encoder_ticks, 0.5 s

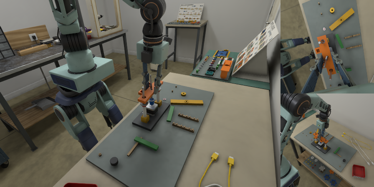R joints 41 27 48 111 -19 57 -75, 445 -5 158, -10 6 -99, 100 1 -10, 32. Torso joints 400. Base. Camera 714 -480 475, -48 70 -53, 85 53 -7
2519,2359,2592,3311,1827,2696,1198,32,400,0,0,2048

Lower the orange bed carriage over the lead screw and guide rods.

2512,2360,2588,3313,1818,2695,1202,0,399,0,0,2048
